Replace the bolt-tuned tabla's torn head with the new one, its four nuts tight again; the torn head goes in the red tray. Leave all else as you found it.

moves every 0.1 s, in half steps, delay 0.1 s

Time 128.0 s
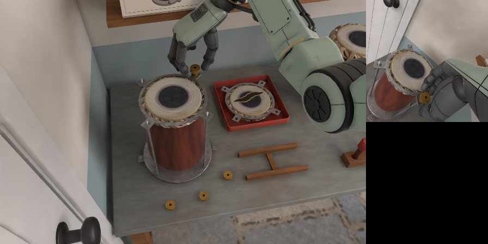C552 R505626392500600500404500472031t519531649i531580650m508581650r486548580e560584325

Rt500504500i499498501m500497500
Rt500505500i499496501m500495500
Rt500505500i500495500m500495500
Rt500500499i500493500m500495500
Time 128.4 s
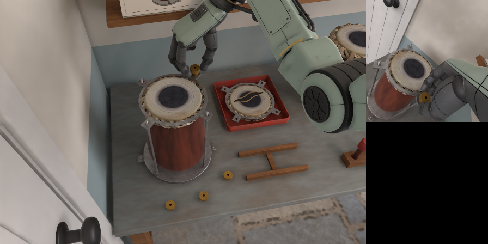C552 R504626392500600500404500472025t519534649i530578651m508577650r486548580e560584325

R500500500t500499500i500494500m500495500
Ri500497500m500500499
Rt501512497i499496498m500496498r500500499
Rt502524493i499492496m500492496r500500496
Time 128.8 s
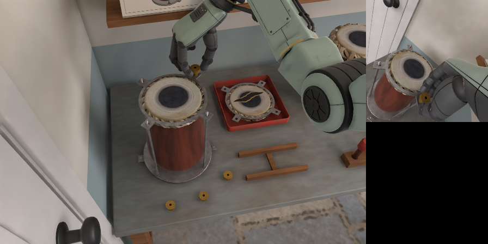C552 R504626392500600500404500472022t519533649i531573651m508574650r486548580e560584325

hold
Rt502520494r500500496
R497498499500518500500r500500497
R497500499500552500500i498491497r500500497
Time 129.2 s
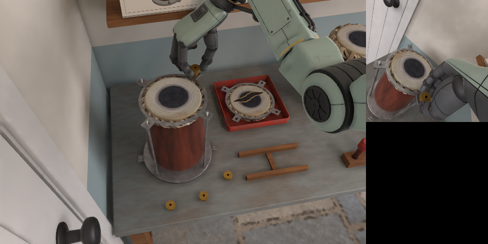C552 R505626392500600500403500474018t520537648i532573649m508574649r486549575e560584325

R500500500503574501500t502522493i497490497m499490496r500501497
R500498500503580501500t504525492i497489497m499489496r500501497
R498500501500580500500t507526491i497488496m499487495r500501497
R499500503500576500500r500501497
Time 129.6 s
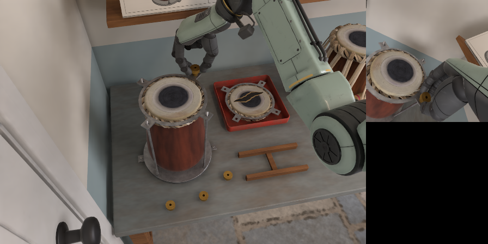C552 R505626392500600500404500528016t514538648i531572650m508574650r486550571e563594313

R500500500502574499500t512526492r500501497
R499500498502572499500t513526491i498487495m499489495r500501498
R498500496502570499500
R495498496502566499500t516525492i497484495m500494497r500501499
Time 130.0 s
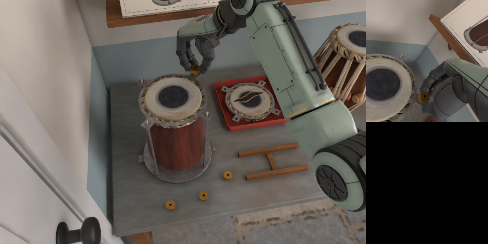C552 R505626393500600500434500575012t512540647i532574650m508569648r486551568e563600302

R493498495502542499500
R493498495502516499500t516523492i496483494m500498499
hold
Rt518523491
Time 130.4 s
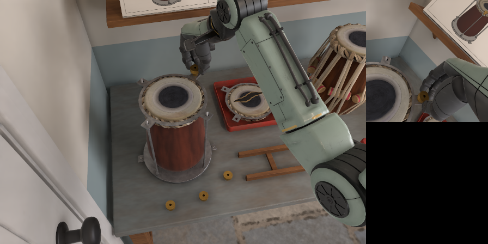C552 R506626392500600501456499590011t512541647i532574650m508568647r486552567e561602297

Rt515519494i496486495
Rt506507498i498494498m500499499
Rt500499500i501500500m500501500
Ri501500500
Rt501500500i500501500m500501500
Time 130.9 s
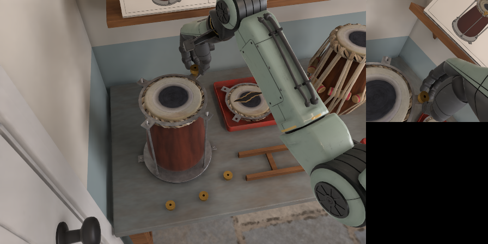C552 R505626392500600501456499590014t511539647i533575650m507569647r486552567e561602297

R494500497t501500500i499501500
Rt502498500i499503500m500502500
Rt504494501i500506500m501508501r500499503
Rt508493501i499505499m501511501r500497507
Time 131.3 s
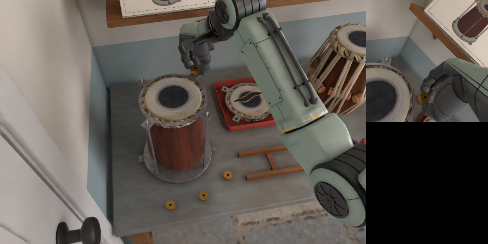C552 R505626392500600501456499590019t511537647i532577650m507572648r486552567e561602297

Rt509493501m501511501r500497509
Rt505497501i499501500m500504501r500498508
Rt502500500m500500501r500500505
R502498499t500502500r500500503
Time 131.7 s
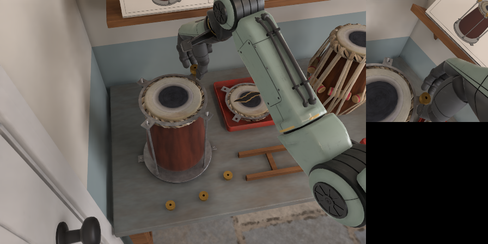C552 R504626392500600501456499590034t519529649i531581650m508583649r487548577e561602297

R500484500
R500466496r500500501
R508464471497498499500
R514472441497494499500
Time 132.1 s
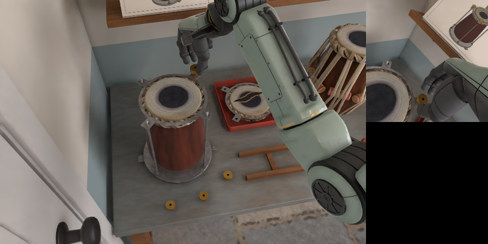C552 R505621391500600501456499590031t520531648i531581650m508581650r486548579e560601298

R521484410500492500500
R526494390500490500500
R526500381499490498500
R524504382497490499500
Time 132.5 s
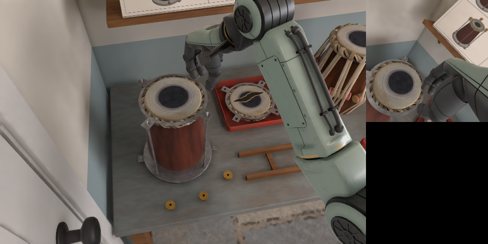C552 R509618370500600501450499587031t520531648i531581650m508581650r486548579e566607286

R520516382497490499500
R512530385497488499500
R497552395497486499500
R484574409497486499500
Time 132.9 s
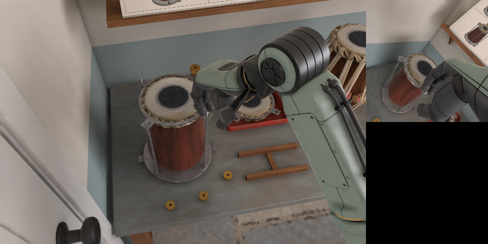C552 R513623345500600501443499582031t520531648i531581650m508581650r486548579e577611266

R470594434497486499500
R460604458498488501500
R454608472498490501500
R450610481498490501500
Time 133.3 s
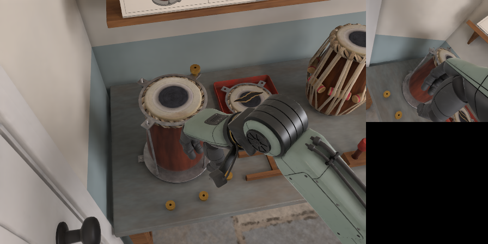C552 R507641332501600501436500577031t520531648i531581650m508581650r486548579e587611254

R449610484499490503500
R450608486501490502500
R451604485501490502500
R454600486499490503500
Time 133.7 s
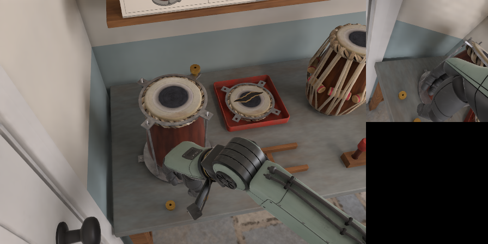C552 R495668328501600500430501571031t520531648i531581650m508581650r486548579e586612255

R460582489499492503500
R471562492501496502500
R484534495502498504500
hold
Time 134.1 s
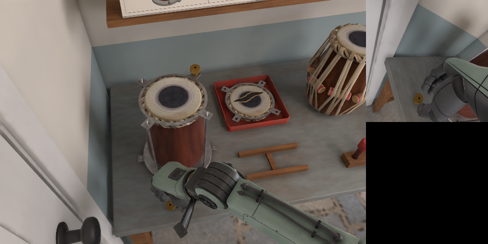C552 R487684325501600500426501568031t520531648i531581650m508581650r486548579e581612259

R500500500
R501500502500500500500
R499502503
R494508505
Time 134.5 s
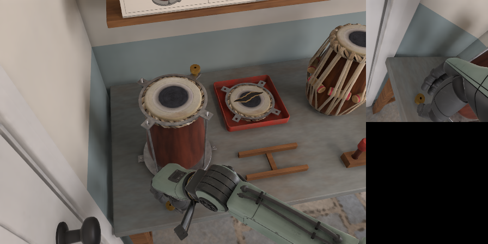C552 R487685325500600500426500567031t520531648i531581650m508581650r486548579e581612259

R490516507
R494520505
R499524503
R500524500
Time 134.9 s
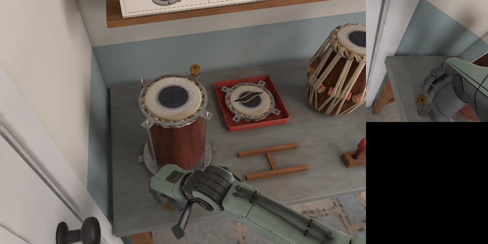C552 R485688326500600500426500567031t520531648i531581650m508581650r486548579e579612261

R500520500
hold
R500502500
hold
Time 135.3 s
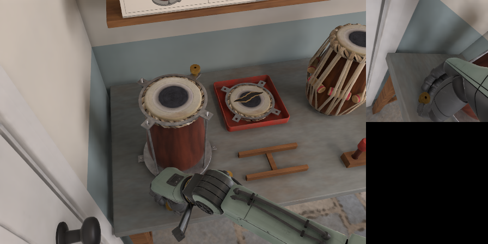C552 R485692326500600500426500567031t520531648i531581650m508581650r486548579e578612261

hold
Ri500498500m500499500
Rt500504500i500494500m500495500
hold
Ri500494500m500495500
Rt500503500i500494500m500495500
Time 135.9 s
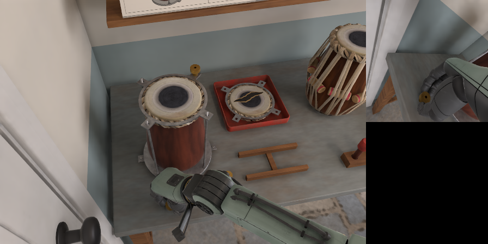C552 R485692326500600500426500567023t520534648i531576650m508577650r486548579e578612261

Rt500498500i500496500m500495500
Ri499500499m500495500
Rt500506499i499496499m500499499
Rt501515497i499493498m500497498r500500497
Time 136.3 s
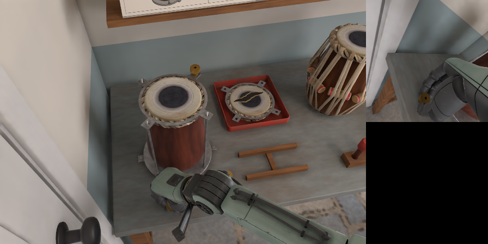C552 R485692326500600500426500567021t519532649i531573650m508572650r486548579e578612261

Rt501516496i499492498r500500496
Ri499492498m500495498
R500494500i498491498m499494498r500500497
R500484500t502513497i498491497r500500497
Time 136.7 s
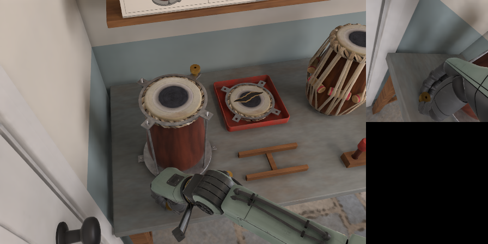C552 R485692326500600500426500567018t519536648i531573651m508573650r486548576e578612261

R500474500r500500497
R500466500r500501497
R501454502500498500500m500495498r500501497
R499442503500494500500
